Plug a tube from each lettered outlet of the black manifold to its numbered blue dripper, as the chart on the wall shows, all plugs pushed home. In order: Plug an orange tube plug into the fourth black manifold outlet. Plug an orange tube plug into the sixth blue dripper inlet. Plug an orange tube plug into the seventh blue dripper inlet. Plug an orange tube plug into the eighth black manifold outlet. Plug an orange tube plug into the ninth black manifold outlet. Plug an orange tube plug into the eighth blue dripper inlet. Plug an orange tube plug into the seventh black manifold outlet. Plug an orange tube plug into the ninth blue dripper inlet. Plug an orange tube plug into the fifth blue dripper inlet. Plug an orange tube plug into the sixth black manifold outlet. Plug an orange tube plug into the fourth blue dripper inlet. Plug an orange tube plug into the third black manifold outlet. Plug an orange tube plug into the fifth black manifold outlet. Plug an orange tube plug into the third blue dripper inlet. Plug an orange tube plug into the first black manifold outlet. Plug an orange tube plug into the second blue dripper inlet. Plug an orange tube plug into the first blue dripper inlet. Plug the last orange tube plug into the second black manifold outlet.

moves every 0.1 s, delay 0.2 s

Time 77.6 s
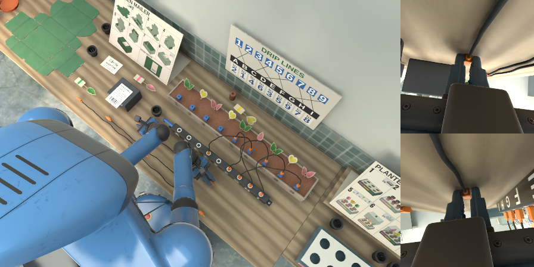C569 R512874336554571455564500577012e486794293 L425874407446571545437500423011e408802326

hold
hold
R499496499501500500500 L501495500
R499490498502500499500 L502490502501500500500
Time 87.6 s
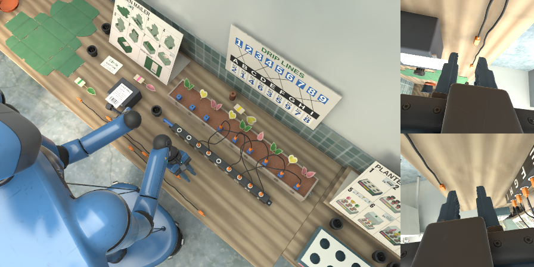C569 R487854338546580461564500577028e446801281 L401854409454580539435500424028e363802343

B492527500
B494520500
B496512500
B498505500
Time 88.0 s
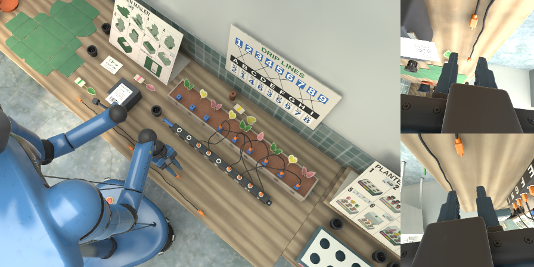C569 R473854343546580461564500577028e431801287 L388854415454580539435501424028e349802349

hold
hold
hold
hold
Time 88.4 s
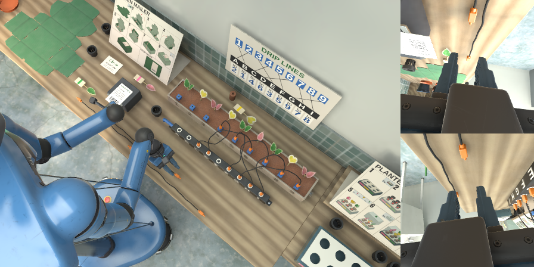C569 R471854344546580461564500577028e428801289 L386854415454580539435500424028e345802350

hold
hold
hold
hold
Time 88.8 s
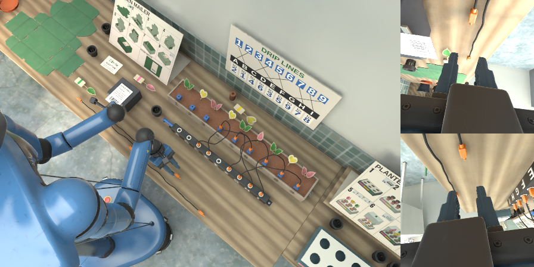C569 R471854344546580461564500577028e428801288 L386854415454580539435500424028e345802350

R502512499498500498490 L501512500502500502490
R503524499497500496500 L500524500503500504500
R502529499497500495500 L500528500504499505500
R502528500496500495500 L500528500504499505500
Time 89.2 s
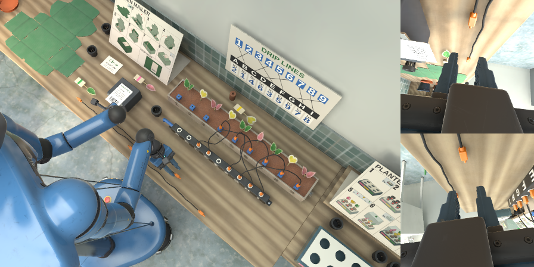C569 R472859343548577459564500577028e428801290 L386859415452577541435500424028e347802351

R501528500496500496500 L500528500503500504500
R500526500497500496500 L500526499503500504500
R500516500 L501516500
hold
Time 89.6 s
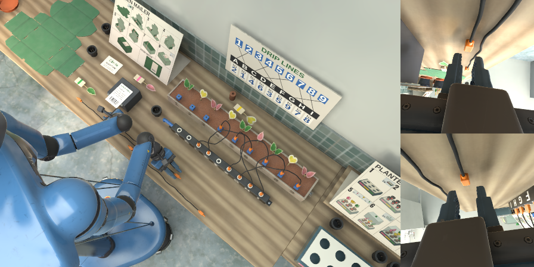C569 R473872343554571454564500576020e429800297 L386872415446571545436500423018e352801354

L502500502
L503499503500500500500
L502500503
R500501500 L501501502
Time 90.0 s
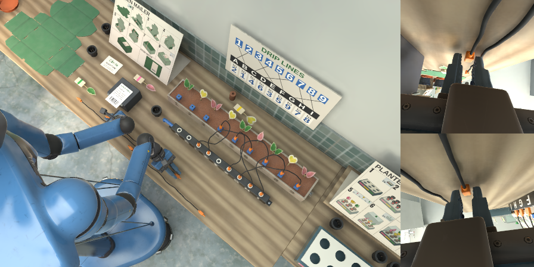C569 R473873343554571455564500577018e429800297 L387873416445571545436500423018e354801355

R500502500 L501502501
R500503500 L501502500
L500502499
R500501500
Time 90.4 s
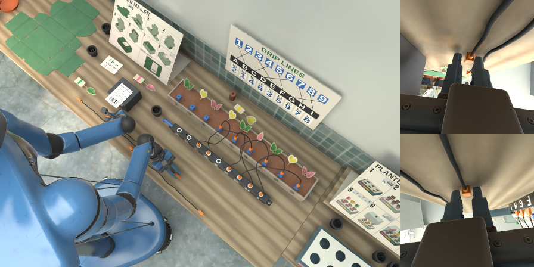C569 R473874343554571455564500577018e429800298 L388874417445570545436500423018e355801355

hold
L500500500
R500500500500500500482 L500500500500500500482
hold
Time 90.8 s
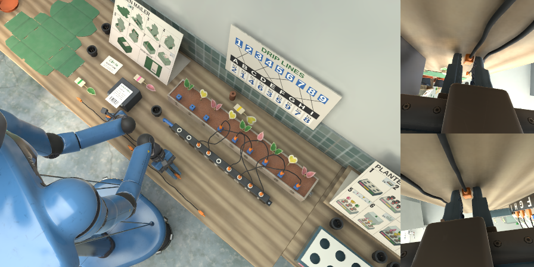C569 R473874343554571455564500577018e429800298 L388874417445570545436500423018e355801355

hold
hold
hold
hold
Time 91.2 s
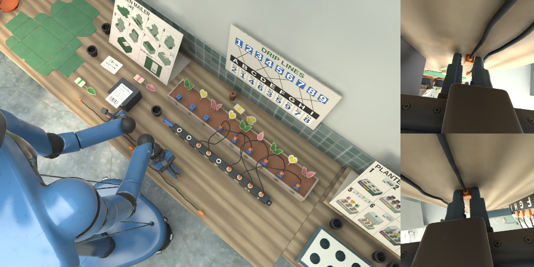C569 R473874343554571455564500577011e429800298 L388874417445570545436500423018e355801355

hold
hold
hold
hold
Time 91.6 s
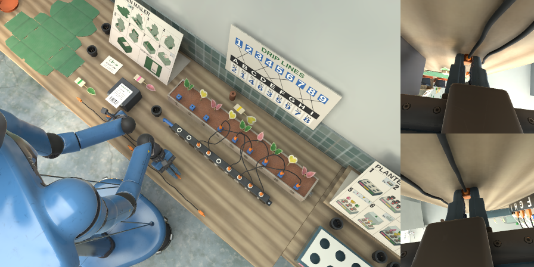C569 R473874343554571455564500577011e429800298 L388874417445570545436500423011e355801355

hold
hold
hold
hold
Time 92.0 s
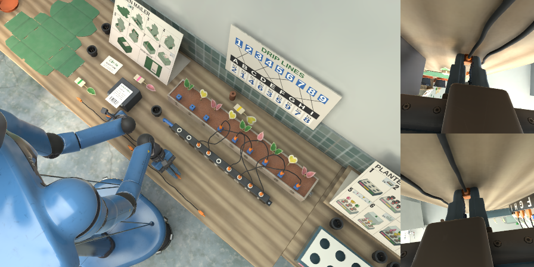C569 R473874343554571455564500577011e429800298 L388874417445570545436500423011e355801355

R500499499
L500499500
hold
hold
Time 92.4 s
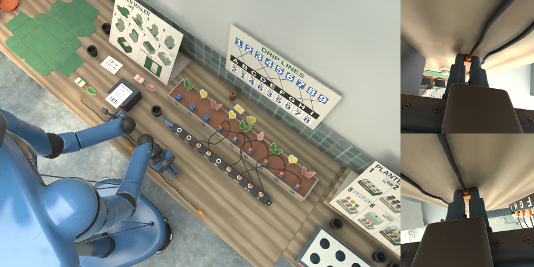C569 R473874343554571455564500577011e429800298 L388874417445570545436500423011e355801355

hold
R500495499 L500496499500500499500
R502489499502501501500 L501490498500499498500
R506479498506505502500 L504479495500498493500
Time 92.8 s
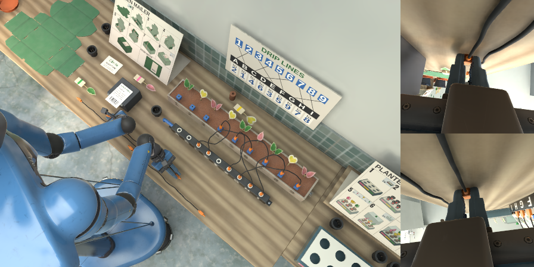C569 R473873343554571455564500577011e429800297 L388873416446571545436500423011e355801355

R511468497511508503500 L507470491500498487500
R517460495516510505500 L511463488500497482500
R522456495519512506500 L516459486499495478500
R526456495520513507500 L522459487497493476500
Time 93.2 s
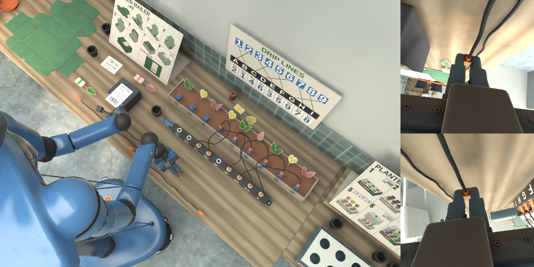C569 R476863342547579460571493570011e429801291 L390864414455578543439509421011e349801352

R528458496521513507500 L527460490495492477500
R529462497522513507500 L534463493493491477500
R530466499522513508500 L540465495492490477500
R530472501522513508500 L546469497491490478500
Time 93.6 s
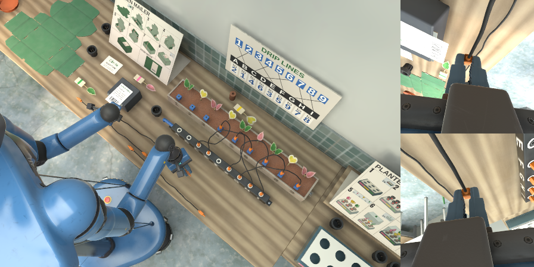C569 R489842340530594484586481548011e429802284 L403844408485593534456524413011e343802349

R529477502522513507500 L552473498490490478500
R528484503521512506500 L557479499490490478500
R527490505521512505500 L561484501490490479500
R524498507520512505500 L563490502490491480500
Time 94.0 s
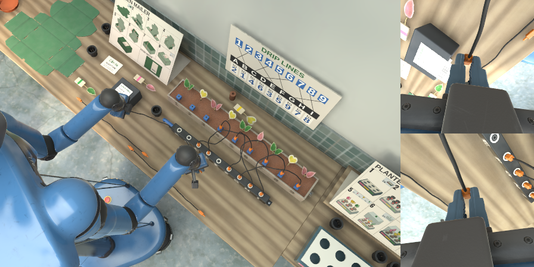C569 R501833341519598508594479527011e432801285 L422833407509597521476523406011e351801353

R521505509519511504500 L564495503491491481500
R518511511518511504500 L564501503493491482500
R515515512517511504500 L564506503494491483500
R513520513516511503500 L563510502495491484500
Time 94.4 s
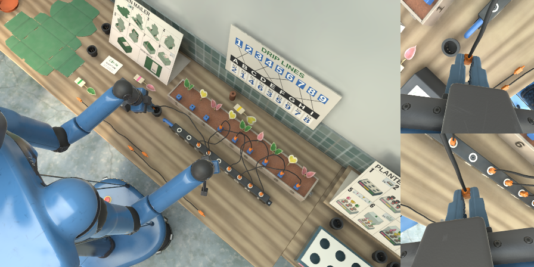C569 R512834345515592537599483501011e435801285 L453829408537592510498512401011e366798362

R511524514515511502500 L562513501496492484500
R508527515515512503500 L561516501497492485500
R506529516515512503500 L559519501497491486500
R505531515514511502500 L555520499497492487500
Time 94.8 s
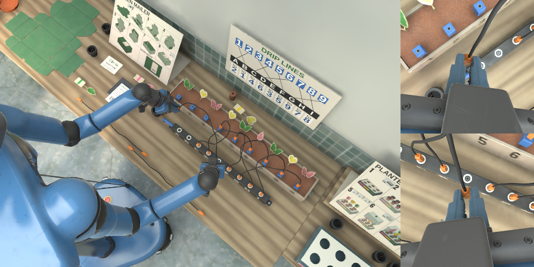C569 R517842350519583553598489483011e435801284 L478834409554583510511504401011e374795365

R504529514512510502500 L549520499498493488500
R502522511509508502500 L536516499499494491500
R500514507506505501500 L521510499500496495500
R499507503 L509505499
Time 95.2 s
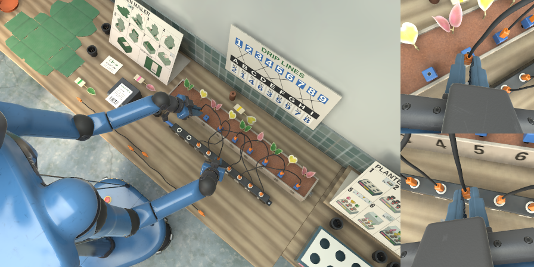C569 R519854357525572565594498466011e433801284 L501842409567573513523497403011e388788369

R498502501 L501502499500500499500
hold
hold
hold
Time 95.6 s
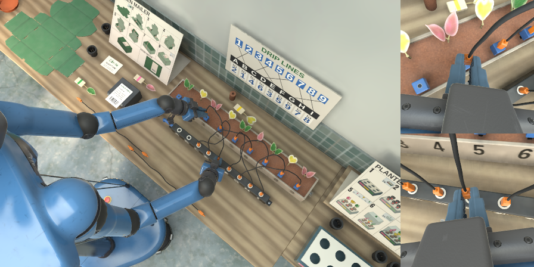C569 R519857358526570566593500463011e433801284 L505844408569571515525495403011e392784369

hold
hold
R501505500 L501506500502500500500
R502510501500500501500 L501512501503500500500
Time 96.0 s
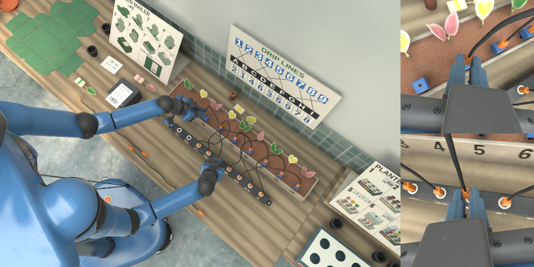C569 R519857358526570566593500463011e433801284 L505844408569571515525496403011e392785369

R502510501 L501512500
R500509500 L500509500
R500508499 L500507500
R500507499 L500507500
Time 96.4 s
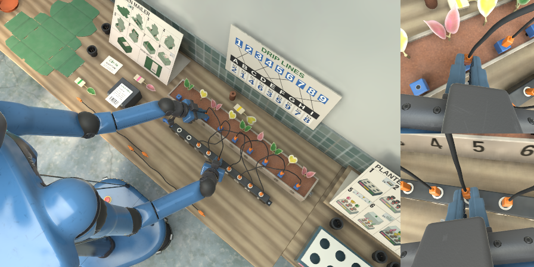C569 R520862358526570566593501463011e435801285 L505849409569570516525498403011e394783370

R499508500 L500508499
R499511500 L499512500
R499515500 L499515500
R499516500 L499517500
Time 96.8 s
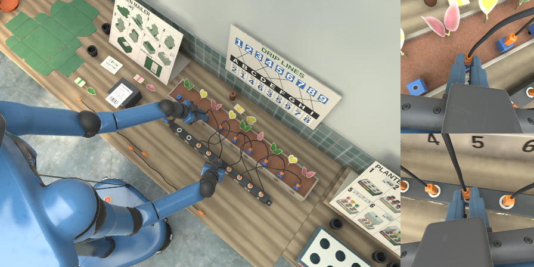C569 R520864358527569567593500463011e436801285 L505851408570569517525498403011e396782370

R499515500
hold
R499506500 L499506500
R499500500 L499500500
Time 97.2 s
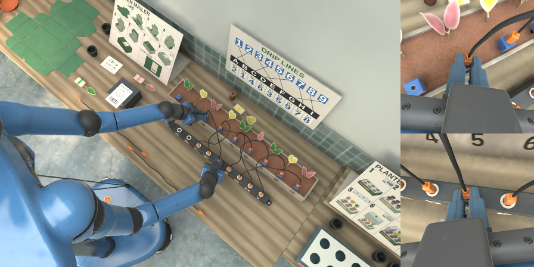C569 R520865358527568568593500463011e437801285 L505853408571568517525498403011e396781371

R499499500498500501500 L499499500
hold
hold
R499499500500500500517 L499499500500500500517
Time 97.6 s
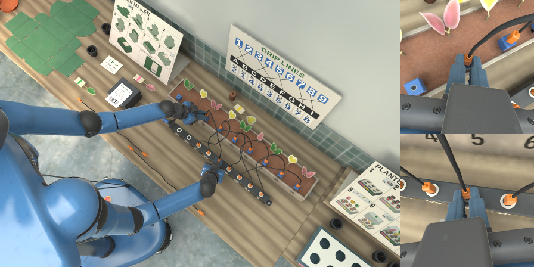C569 R520865358526570566593500463011e436801285 L505852408569570516525498403011e395782370

hold
hold
hold
hold
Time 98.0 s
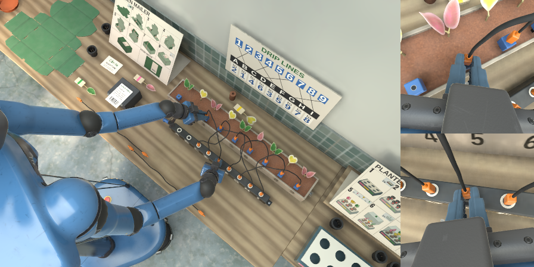C569 R520865358526570566593500463015e436801285 L505852408569570516525498403011e395782370

hold
hold
R499496496 L497497499
R497491491 L491491498
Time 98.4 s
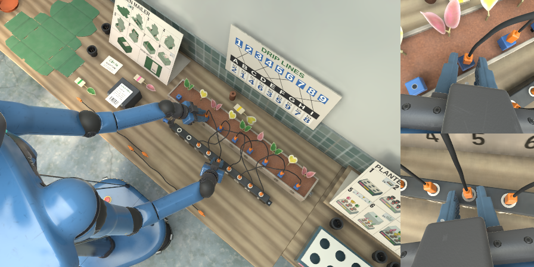C569 R520865358526570566593500463028e436801285 L505852409569570516525498403028e395782370

R492484486499499500500 L480484498500501502500
R486478482497497499500 L470480498501502504500
R480476483493494498500 L458480500502504507500
R475478487489492497500 L449483504503506510500
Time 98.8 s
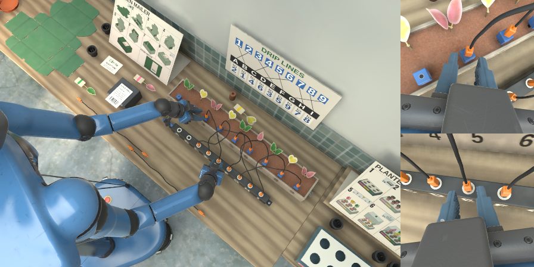C569 R518860354526571566593500464028e432801283 L499847408568572516524499403028e389787368

R471481493487490497500 L443487508504508513500
R468484497485488497500 L440490511504509515500
R466486500484487496500 L438493512504509517500
R464487501484488496500 L437495512504509517500
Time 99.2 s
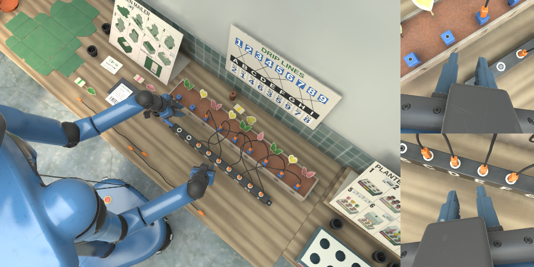C569 R506851348521580556597490477028e424802279 L476840410557581514514507401028e374795364

R463490503485488496500 L437497512504509517500
R463492505485487496500 L436499513504509518500
R462494507484487497500 L436501514504509518500
R462496509484488497518 L436503515504509518500
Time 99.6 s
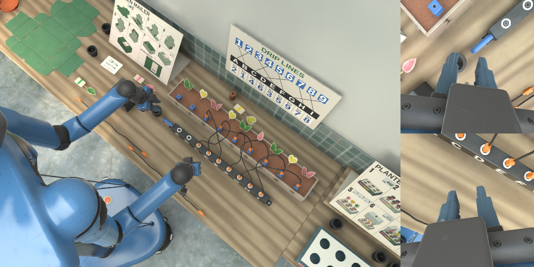C569 R490846349518590539598481499028e420801275 L448838415537592513498515401028e363798363

R462499511485488497500 L436506516504509518500
R461502512484487497500 L436508516504510518500
R461505512484487496500 L437510516504510519500
R462506513484487496500 L437512516505509519500
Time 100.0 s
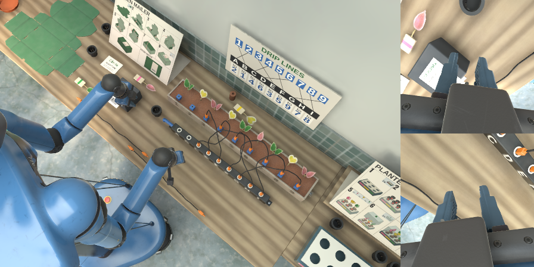C569 R471845354518597517594478526046e423801275 L417840423512598516477518404028e354800359

R463509514484488497500 L438514516505509518500
R464512515484488497500 L438516516504509519500
R465515515485487497500 L439519517504509519500
R467517515485487497500 L441522517504509518500
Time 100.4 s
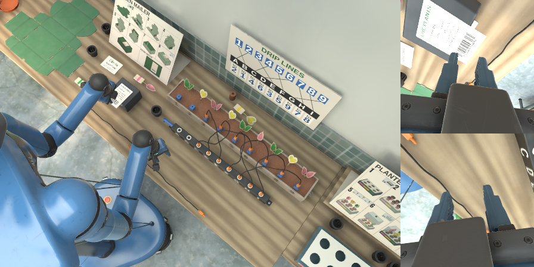C569 R455849360523597496586482548046e427802284 L389846430488597522460515410028e348801355

R469519514484487497500 L442525516504510518500
R471521513485488497500 L444526515505510518500
R474523512486488497500 L447527514504509518500
R477522511487489497500 L453526513504508516500
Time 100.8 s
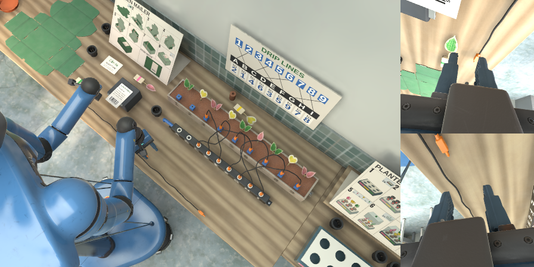C569 R442856366529594481575490565046e427800295 L367855436469590529446509416028e345802351

R484517508491492498500 L466520510503507512500
R490511505494495499500 L479513506502505508500
R496506502 L490507503
hold
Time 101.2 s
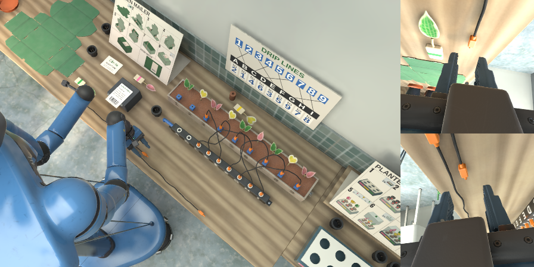C569 R433865370538587469565500576046e422796311 L349865441455581538436500423028e343802347

R500500499
hold
R500501500500500500472 L500501500500500501490
R500507500498500497500 L498507501503500503500
